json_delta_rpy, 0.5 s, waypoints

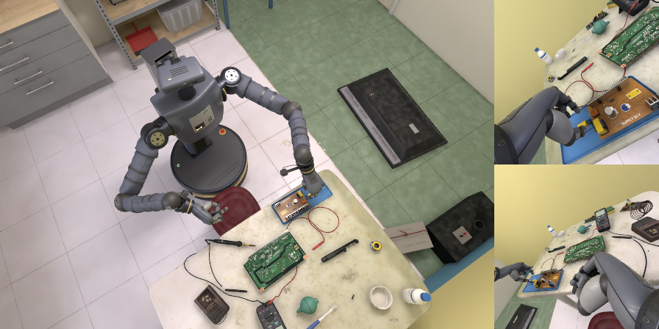R 532 -195 913, 24 88 -42, 95 -29 -8, 0, tips 21 44 80, 18 48 125, 6 44 75, -10 40 66, -22 39 60. L 701 140 838, 3 -1 -100, -98 17 -3, 15, tips 14 -25 124, 16 -68 127, 6 -43 74, -10 -40 63, -21 -39 59. Base. Camera 847 -287 2137, -31 22 -93, 65 76 -4

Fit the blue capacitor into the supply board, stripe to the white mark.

{"right": {"position": {"x": -0.2, "y": 0.1, "z": -0.1}, "thumb": {"thumb_x": -0.3, "thumb_y": -0.2, "thumb_z": 0.3}, "index": {"index_x": 0.0, "index_y": 0.2, "index_z": 0.3}, "middle": {"middle_x": 0.0, "middle_y": 0.0, "middle_z": -0.1}, "ring": {"ring_x": 0.0, "ring_y": 0.0, "ring_z": -0.1}, "little": {"little_x": 0.2, "little_y": 0.6, "little_z": -0.1}}, "left": {"position": {"x": 12.6, "y": 53.6, "z": -1.2}, "rotation": {"roll": 0.2, "pitch": 1.9, "yaw": 0.0}, "grip": 0.19, "thumb": {"thumb_x": 1.0, "thumb_y": 2.0, "thumb_z": 0.0}, "index": {"index_x": -1.0, "index_y": -3.0, "index_z": -2.0}, "middle": {"middle_x": 0.0, "middle_y": -0.1, "middle_z": 0.6}, "ring": {"ring_x": 0.0, "ring_y": -0.1, "ring_z": 2.7}, "little": {"little_x": 0.3, "little_y": 0.1, "little_z": 0.6}}, "base": {"forward": -0.1, "left": 0.0, "turn_left": 0.0}}
